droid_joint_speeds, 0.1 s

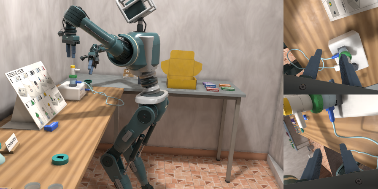R joints 86 42 -95 111 -52 46 -148, 365 10 187, -24 77 -59, 17 -56 -81, 36. L joints 139 45 -121 112 122 -84 125, 391 193 300, 1 0 -100, 93 -36 1, 36. Torso joints 383. Base. Camera -563 1671 522, 31 -92 -25, -94 -33 4

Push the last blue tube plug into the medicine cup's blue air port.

[0.01, 0.04, 0.02, 0.03, 0.00, 0.02, 0.02, 0.67, 0.00, 0.02, 0.00, 0.02, -0.01, 0.00, 0.00, 0.68, 0.000, 0.000, 0.000, 0.00]
